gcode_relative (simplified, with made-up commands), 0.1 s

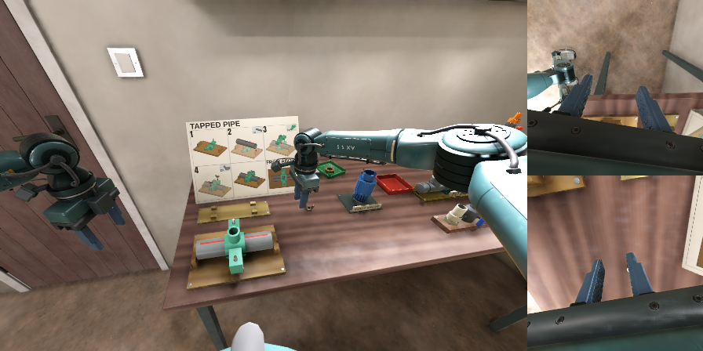R 569 -154 78, -1 0 -100, 98 19 -1, 31. L 426 340 137, -1 0 -100, 99 -15 0, 60. Base. Camera 117 -6 502, 82 -5 -58, -6 -100 0

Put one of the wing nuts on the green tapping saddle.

T1 G91 G1 X7.6 Y-12.5 Z-5.6 A-0.1 B0.0 C0.2 S31.1
